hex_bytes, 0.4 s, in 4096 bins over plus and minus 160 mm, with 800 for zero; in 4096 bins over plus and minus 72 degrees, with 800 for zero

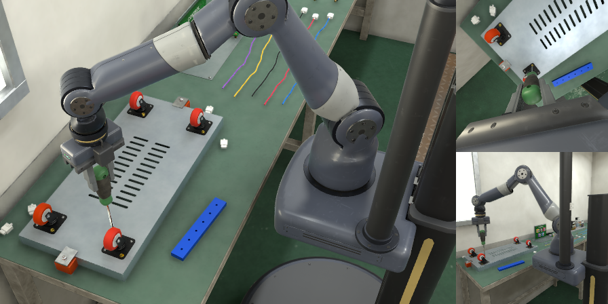R -256 860 791, 0 100 0, 69 0 72, 31. Base. Camera 1049, 0 70 71, 100 0 0

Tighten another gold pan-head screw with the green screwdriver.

7FD8028257FF7FF7E7CEA800800800
